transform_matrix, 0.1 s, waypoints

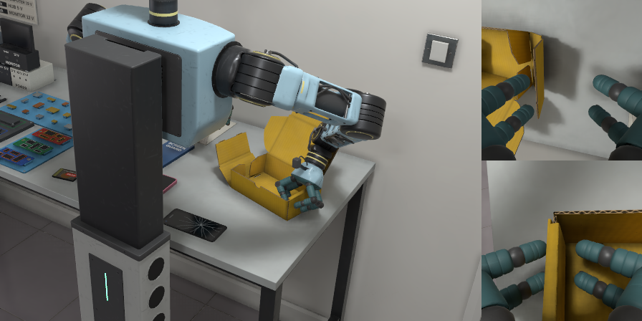R 308 -219 23, -67 6 -74, 16 98 -7, 24, tips 19 -20 109, 19 20 109, -19 20 109, -19 -20 109. L 396 105 135, -4 -34 -94, 13 93 -34, 60, tips 19 38 120, 19 -38 120, -19 -38 120, -19 38 120. Base. Camera -972 -872 986, 73 47 -50, 56 -83 5
right matrix: -0.727 0.165 -0.667 0.308 0.171 0.984 0.056 -0.219 0.665 -0.073 -0.743 0.023; gripper: 0.024; thumb: 0.019 -0.020 0.109; index: 0.019 0.020 0.109; middle: -0.019 0.020 0.109; ring: -0.019 -0.020 0.109
left matrix: -0.990 0.135 -0.042 0.396 0.141 0.931 -0.337 0.105 -0.006 -0.340 -0.940 0.135; gripper: 0.060; thumb: 0.019 0.038 0.120; index: 0.019 -0.038 0.120; middle: -0.019 -0.038 0.120; ring: -0.019 0.038 0.120
base: 0.000 0.000 0.000

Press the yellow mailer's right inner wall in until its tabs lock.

right matrix: -0.726 0.164 -0.667 0.307 0.175 0.983 0.051 -0.219 0.665 -0.079 -0.743 0.022; gripper: 0.018; thumb: 0.019 -0.015 0.109; index: 0.019 0.015 0.109; middle: -0.019 0.015 0.109; ring: -0.019 -0.015 0.109
left matrix: -0.990 0.134 -0.044 0.396 0.142 0.933 -0.331 0.105 -0.003 -0.334 -0.942 0.136; gripper: 0.059; index: 0.019 -0.039 0.119; middle: -0.019 -0.039 0.120
